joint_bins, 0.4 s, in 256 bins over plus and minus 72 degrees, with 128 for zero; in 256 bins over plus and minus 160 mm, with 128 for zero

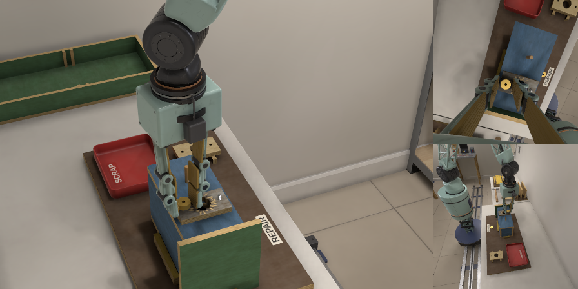R joints 37 30 121 0 30 -136, 537 -377 206, 0 0 -100, -99 -16 0, 35. Torso joints 163. Camera 834 547 1094, -29 -73 -62, -93 37 0

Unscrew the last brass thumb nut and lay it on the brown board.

128 128 128 128 128 177 51 128
